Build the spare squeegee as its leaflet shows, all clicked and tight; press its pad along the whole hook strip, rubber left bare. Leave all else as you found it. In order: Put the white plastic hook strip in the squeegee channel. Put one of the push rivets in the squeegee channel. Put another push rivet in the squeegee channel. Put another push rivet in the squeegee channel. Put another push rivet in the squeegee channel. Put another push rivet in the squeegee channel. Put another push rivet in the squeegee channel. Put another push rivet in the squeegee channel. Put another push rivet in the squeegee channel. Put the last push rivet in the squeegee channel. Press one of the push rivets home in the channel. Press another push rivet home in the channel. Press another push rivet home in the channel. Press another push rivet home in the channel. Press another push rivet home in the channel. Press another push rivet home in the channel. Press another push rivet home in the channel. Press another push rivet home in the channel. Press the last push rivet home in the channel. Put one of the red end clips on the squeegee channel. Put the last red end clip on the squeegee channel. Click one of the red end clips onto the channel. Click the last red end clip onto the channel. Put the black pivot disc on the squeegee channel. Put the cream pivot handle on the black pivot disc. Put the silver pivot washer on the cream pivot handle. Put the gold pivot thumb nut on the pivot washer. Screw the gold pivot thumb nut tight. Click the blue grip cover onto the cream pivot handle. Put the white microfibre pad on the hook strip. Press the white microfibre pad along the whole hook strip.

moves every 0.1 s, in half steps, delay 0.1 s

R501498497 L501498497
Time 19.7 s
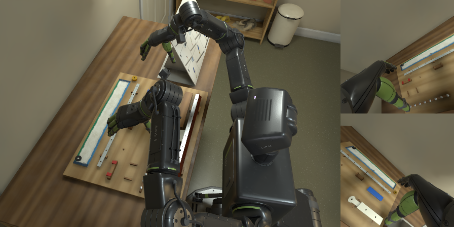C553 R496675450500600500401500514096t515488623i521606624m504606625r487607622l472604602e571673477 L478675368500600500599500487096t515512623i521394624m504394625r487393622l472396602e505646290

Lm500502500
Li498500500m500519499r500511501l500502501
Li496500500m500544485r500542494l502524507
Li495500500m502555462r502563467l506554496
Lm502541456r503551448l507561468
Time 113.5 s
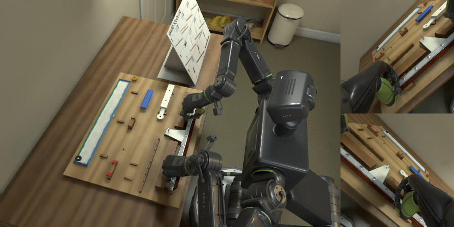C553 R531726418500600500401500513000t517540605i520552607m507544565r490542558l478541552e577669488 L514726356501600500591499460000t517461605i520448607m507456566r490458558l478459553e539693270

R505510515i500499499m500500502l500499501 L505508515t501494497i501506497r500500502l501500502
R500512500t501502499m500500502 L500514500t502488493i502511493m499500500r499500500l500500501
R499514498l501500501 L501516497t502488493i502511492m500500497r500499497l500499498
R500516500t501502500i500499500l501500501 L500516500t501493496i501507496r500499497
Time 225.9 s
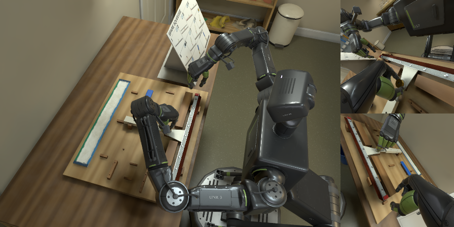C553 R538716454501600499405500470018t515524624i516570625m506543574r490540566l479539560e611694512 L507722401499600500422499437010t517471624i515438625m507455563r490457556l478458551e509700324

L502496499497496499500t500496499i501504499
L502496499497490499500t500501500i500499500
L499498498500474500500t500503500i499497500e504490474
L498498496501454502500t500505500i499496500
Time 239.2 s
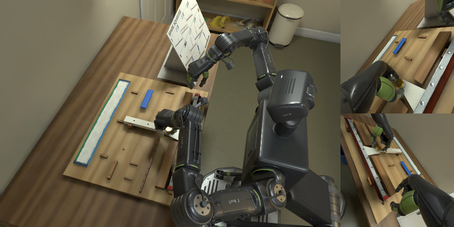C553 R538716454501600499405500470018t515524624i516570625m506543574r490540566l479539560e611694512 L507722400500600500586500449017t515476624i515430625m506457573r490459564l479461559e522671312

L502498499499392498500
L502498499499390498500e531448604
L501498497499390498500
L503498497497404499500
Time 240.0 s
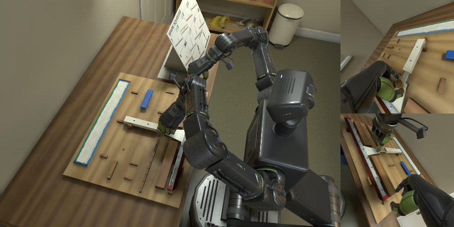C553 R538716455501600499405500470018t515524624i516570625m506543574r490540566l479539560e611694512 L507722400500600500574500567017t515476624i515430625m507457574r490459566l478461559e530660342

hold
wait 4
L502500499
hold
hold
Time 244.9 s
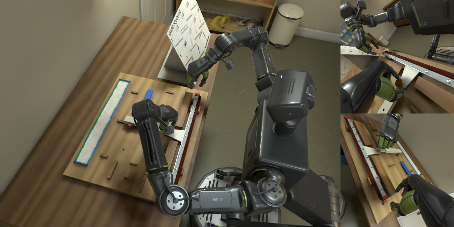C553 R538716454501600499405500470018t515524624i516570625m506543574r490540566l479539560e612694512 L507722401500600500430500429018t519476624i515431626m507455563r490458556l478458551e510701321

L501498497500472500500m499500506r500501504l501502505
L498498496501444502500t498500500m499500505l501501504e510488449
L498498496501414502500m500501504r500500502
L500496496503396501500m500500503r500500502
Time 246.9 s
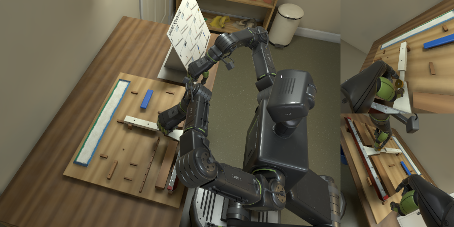C553 R538716454501600500405500470018t515524624i516570625m506543574r490540566l479539560e611694512 L507722400501600500597499524017t515476624i515430626m506456574r490460566l478461560e525664330

hold
Lt500495500i501507500
Lt500495499i500507498
Lt501482494i502519493m500500498r500500498l501500498
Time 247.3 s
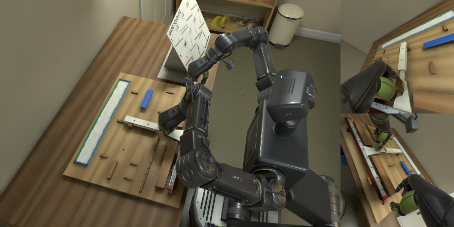C553 R538716454501600499405500470018t515524624i516570625m506543574r490540566l479539560e611694512 L507722400501600500597499524011t515472625i515436626m506456574r490460566l478461560e525664330

L501500497t503470489i505530487m500500497r500500497
Lt503467486i506532485m500500497l501500497
L501498497t503467486i506532485m500500497r500500497
Lt503467486m500500497r500500497l501500497
L501498497500504500500m500500497
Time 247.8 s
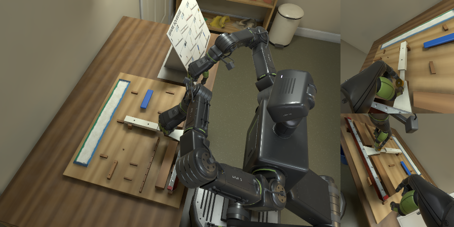C553 R538716454501600499405500470018t515524624i516570625m506543574r490540566l479539560e611694512 L507722400501600500597499524009t516471624i516437625m506456570r490460561l479461556e525664330

L500498500500528500500i506533484m500500497r500500497l500500498
L500498500501552502500m500500497l500500498e495510454
L501498497501564502500
L502496499500568500500i506531485m500500497r500499498l500499498
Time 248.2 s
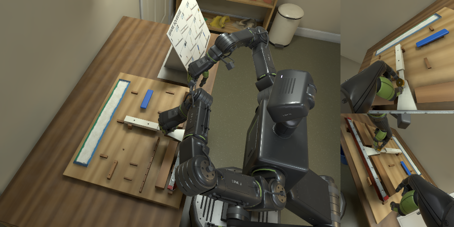C553 R538716454501600499405500470018t515524624i516570625m506543574r490540566l479539560e611694512 L507722399500600499600500499007t515470624i515438625m506456566r490460559l479460554e524666325

L501496502500568500500
L503496503502568499500
L503496503502568499500t500469487m500499498r500499499l500499499e492536447
L503496503502564499500
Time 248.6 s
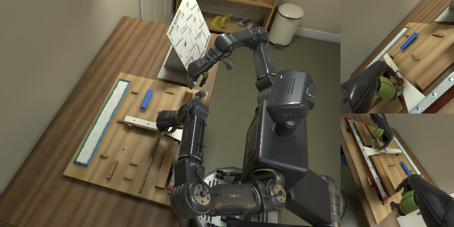C553 R538716454501600499405500470018t515524624i516570625m506543574r490540566l479539560e611694512 L507722399500600499587499451007t518469624i515438625m506456564r490459557l478460552e521673312

L505496502502540499500
Lr499498499l500499499
L506496504500504500500
hold
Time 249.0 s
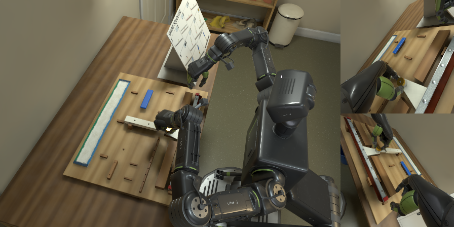C553 R538716454501600499405500470018t515524624i516570625m506543574r490540566l479539560e612694512 L506722399500600499573499432007t518469624i515438625m506455563r490457556l478458551e520678306

hold
Lt498477491i504525489
Lt499492498i501509498
Lt500501500i499499500
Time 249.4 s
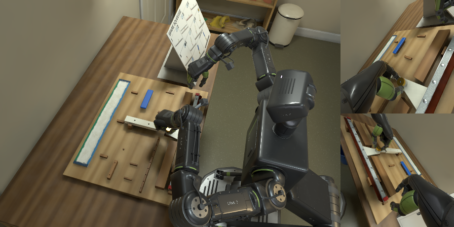C553 R538716454501600500405501470018t515524624i516570625m506543574r490540566l479539560e612694512 L506722399499600499573500432008t518470624i521437626m506455563r490457556l478458551e520678306

Lt501502500i494498499
Lt502504499i499496499
Lt500505500i498496499m500501505r500502504l501502503
Li498496499m500501506r500501504l501503504
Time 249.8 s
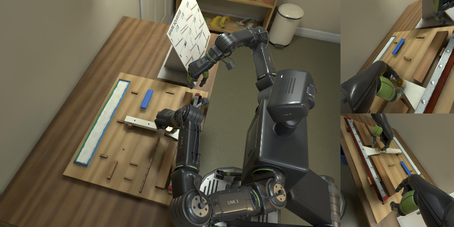C553 R538716454501600499405500470018t515524624i516570625m506543574r490540566l479539560e612694512 L507722400500600499573499431015t518474624i516432625m506455564r490458557l478458551e520678307

Lt498502501i499498500m500500506r500502507l500501504
L501500497500496500500m500500503l500501502
L498500496500484500500m500500502r500500504l500500502
L498500496500470500500t499499500m500500502r500500502
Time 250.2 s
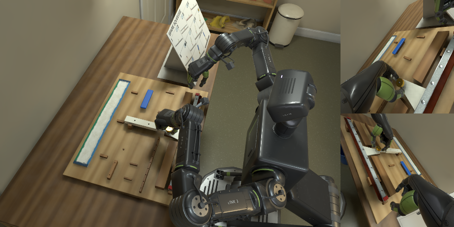C553 R538716454501600499405500470018t515524624i516570625m506543574r490540566l479539560e612694512 L507722400500600499574499433018t516476625i515430625m507456569r490460563l478460555e520677307

L500500500500452500500m500500502r500500502l501500502
L503498503500438500500m500500502r500500502e511458550
L504498505500444500500m500500502l500500502
L503498503500460500500m500500502r500500501l500500502
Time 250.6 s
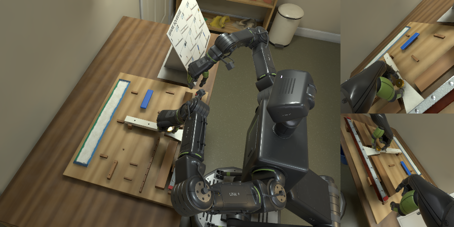C553 R538716454501600499405500470018t515524624i516570625m506543574r490540566l479539560e611694512 L507722400500600499595499469017t515476625i515430625m507456572r490459566l478461558e522670316

L502498499500478500500m500500502
hold
Lm500500501
hold
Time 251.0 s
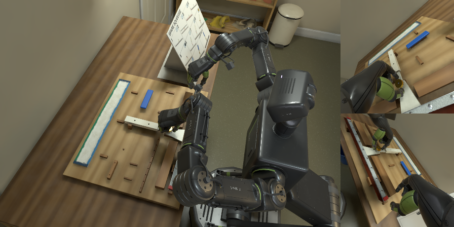C553 R538716454501600499405500470018t515524624i516570625m506543574r490540566l479539560e611694512 L507722400501600499598499478017t515476625i515430625m507456573r490460566l478461559e523669319

Lt500495500i500504500
hold
L500500496t500495500i500504500
Lt500500499i500505500
hold
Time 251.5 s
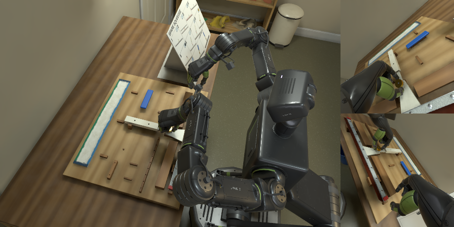C553 R538716454501600499405500470018t515524624i516570625m506543574r490540566l479539560e611694512 L508722400501600499598499478012t515472625i515434625m507457574r490460566l478461559e522669319

L499498498i500502500
Lt501487497i502511497m500500499r500500499l501500499
Lt502474492i504522492m500500497r500500497l501500497
Lt504465487i506530486
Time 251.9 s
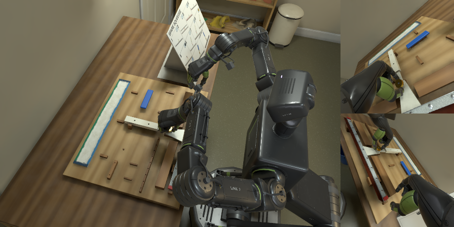C553 R538716454501600499405500470018t515524624i516570625m506543574r490540566l479539560e611694512 L507722400501600499598499478010t516471624i515437625m507456573r490460566l479461559e522669319

L501498497t503467487m500500497r500500497
L501498497500502500500i506531485m500500497r500500497l501500498
L501498497500516500500t503468486m500500497l501499498
L501498497500530500500m500500497r500500497l500500498
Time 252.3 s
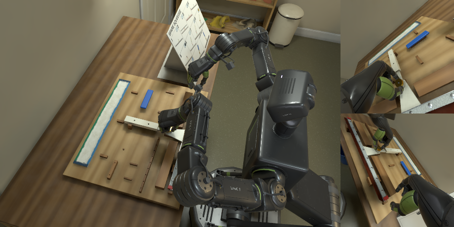C553 R538716454501600499405500470018t515524624i516570625m506543574r490540566l479539560e611694512 L507722400500600499597499478008t516469624i515437625m507456570r490460562l479461556e522669319

L501498497502536499500m500500497r500500497l500500498
L499498498502536499500
L500498500501538502500t499469486m500500497r500499497l500499498e496518471
L503498501501538502500
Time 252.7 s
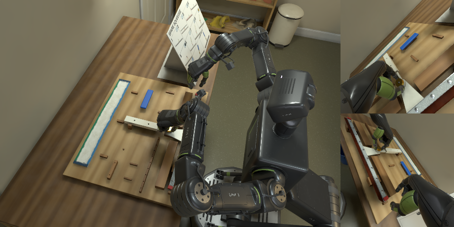C553 R538716454501600499405500470018t515524624i516570625m506543574r490540566l479539560e611694512 L507722400501600499588499452007t521469624i515437625m507456566r490460559l479460553e521674311

L503498501500538500500t495469487m500499498l500499498
L503498501500536500500
L503498501500522500500t492469487i506532485m499499499r500499499l500499499
L503498501502510499500
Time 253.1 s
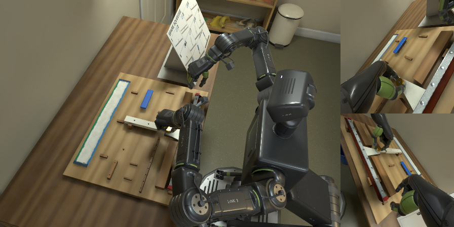C553 R538716454501600499405500470018t515524624i516570625m506543574r490540566l479539560e612694512 L507722400500600499573499432007t523469624i515437625m507455563r490459557l478459551e520678307

hold
Lt491469486i506532484r499498499
L505498502500504500500
L505498502500516500500
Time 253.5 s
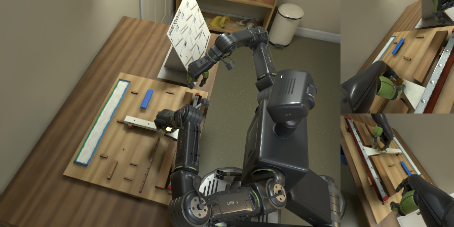C553 R538716454501600499405500470018t515524624i516570625m506543574r490540566l479539560e612694512 L507722400500600499572500431008t523469624i515437625m506455563r490457556l478458551e520678306

L503498503500530500500t490469486
L503498501500536500500
L503498501500538500500
L503498501500538500500t490469487i506533484e497518488
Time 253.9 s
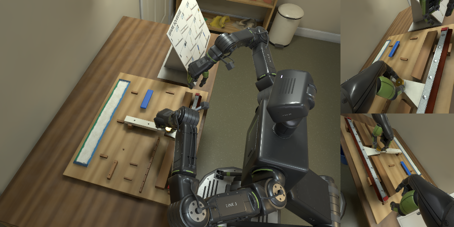C553 R538716454501600499405500470018t515524624i516570625m506543574r490540566l479539560e612694512 L507722400499600499559499420008t522469624i515436625m506455563r489457556l478458551e519681305

L503498501502536499500
L504496500500524500500
Lt489469486
L504498500
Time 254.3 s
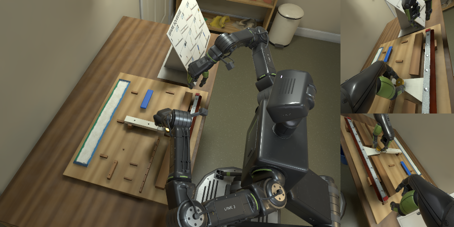C553 R538716454501600499405500470018t515524624i516570625m506543574r490540566l479539560e611694512 L507722400499600499539499408008t522469624i515436625m506455563r489457556l478458551e518685303

hold
L504498500502504499500t488469486i506534483
L504498500500514500500
L504498500500528500500
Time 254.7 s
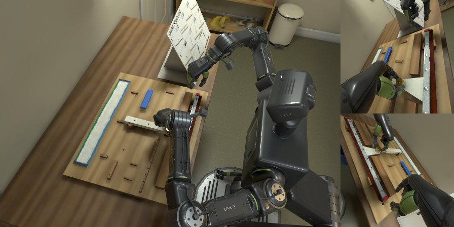C553 R538716454501600500405500470018t515524624i516570625m506543574r490540566l479539560e611694512 L507722400499600499536500407006t513468624i516437625m506455563r489457556l478458551e518685303

L507498501499534498500
L514502496497534497500t512487494i504525487
L518500492497534499500t510497499i503521489
L517502490499532498500
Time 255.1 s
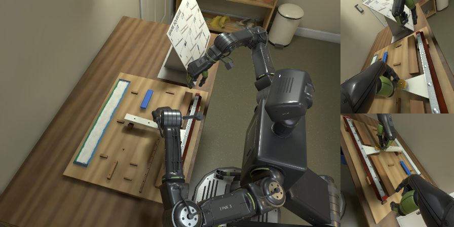C553 R538716455501600499405500470018t515524624i516570625m506543574r490540566l479539560e612694512 L505722402498600500516500401000t509445614i517446622m506455563r489457556l478458551e517689304

L517504490498520496500t508496499
Li503521489
hold
hold
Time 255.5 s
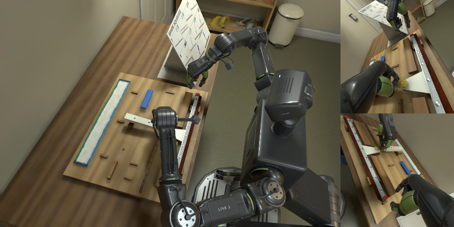C553 R538716455501600499405501470018t515524624i516570625m506543574r490540566l479539560e612694512 L505721402498600501505501400000t509445615i517446623m506455563r489457556l478458551e516691304

Lt507502501i502515493m500499498r500499498l500499499
Lt506510504i501507498l500499498
Lt506517506i501499501m500499497r500499498
Lt507509504i502507497m500501500r500500499l501500500
Lt508498499i504520490m500501502r500501502l501501502
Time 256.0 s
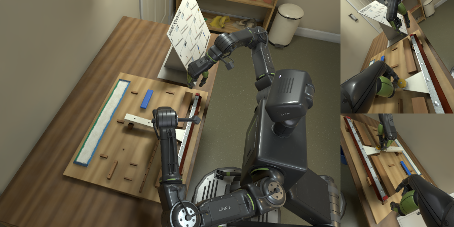C553 R538716455501600499405500470018t515524624i516570625m506543574r490540566l479539560e612694512 L506721402498600501505501400000t508448615i517443624m506454560r490456554l478457549e516691304

Lt509493497i504524487m500500502r500501501l500501501
Lt508498501i503518491m500500502r500500502l500500502
Lt505514507i501503498m500502507r500501504l501501503
Lt506525509i499490502m500501507r500502509l501503507
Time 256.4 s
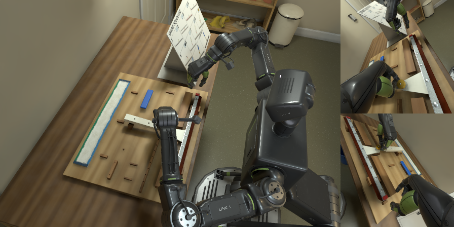C553 R538716455501600499405500470018t515524624i516570625m506543574r490540566l479539560e612694512 L506722402499600500505501400000t508446614i516444623m506454562r490457555l478458550e516691304

Lt506530509i499487502m500501510r500502505l501502505
Lt508534510l500501503
Lt510538510m500500505r500500502l500500502
Lt512542509m500500502
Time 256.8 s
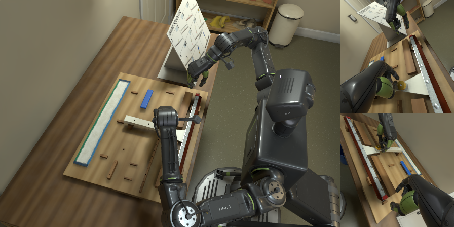C553 R538716455501600499405500470018t515524624i516570625m506543574r490540566l479539560e612694512 L506721402499600501504501400000t507451616i515432625m506456572r490459562l478460556e516691305

Lt515546508
Lt515548507r500500502l501500502
Lt518548506
L502510486497482497500t521541502
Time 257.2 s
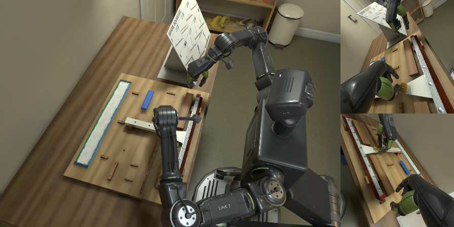C553 R538716455501600499405500470018t515524624i516570625m506543574r490540566l479539560e611694512 L506720402498600501504501400009t509468622i515430625m506456574r490459565l479461559e516691304

L493508499499462498500t517521499r500501501e509476496
L492498506500436500500t496485501
L502500504500416500500t489476501
L507500497500408500500t490478500
